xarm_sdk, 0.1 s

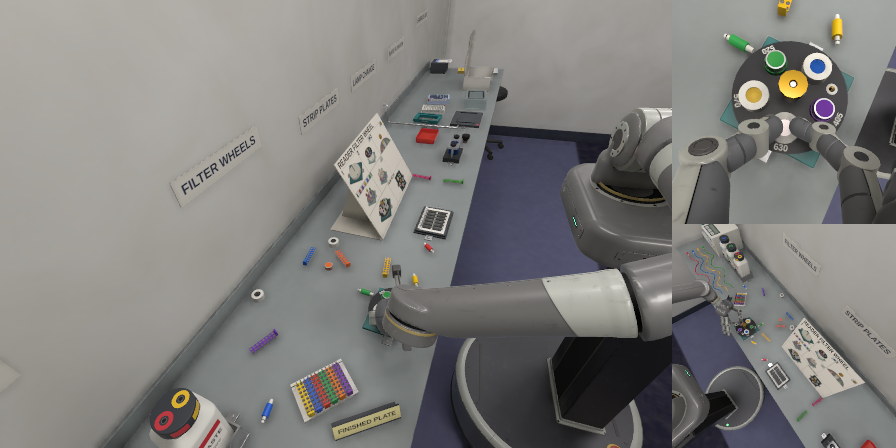R 503 275 63, 17 -54 -82, -95 -31 0, 6, tips 0 -13 174, 30 124 157, 0 15 177, -30 124 157. Camera 431 757 744, 30 -72 -62, -95 -31 -9
arm.set_servo_cartesian([502.5, 274.7, 62.5, 179.7, -34.7, -71.7])
arm.set_gripper_position(31)
arm.move_thumb(0.0, -13.4, 174.0)
arm.move_index(30.3, 124.4, 157.1)
arm.move_middle(0.0, 15.5, 177.3)
arm.move_ring(-30.3, 124.5, 157.0)

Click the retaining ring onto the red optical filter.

arm.set_servo_cartesian([500.1, 274.3, 39.4, 178.6, -34.1, -71.3])
arm.set_gripper_position(50)
arm.move_thumb(0.0, -18.4, 177.0)
arm.move_index(30.3, 124.4, 157.6)
arm.move_middle(0.0, 13.6, 178.0)
arm.move_ring(-30.3, 124.6, 156.9)
